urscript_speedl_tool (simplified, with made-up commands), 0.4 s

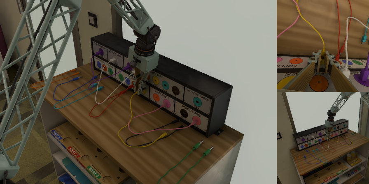R -1 739 1132, -10 97 20, -67 -22 71, 10. Base. Camera 817, 0 56 83, 100 0 0

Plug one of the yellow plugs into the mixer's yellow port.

speedl(in_tool([-0.053, 0.001, 0.006, 0.00, -0.07, 0.02]), a=5)
rq_move(255)
set_base([0.000, 0.001, 0.001])
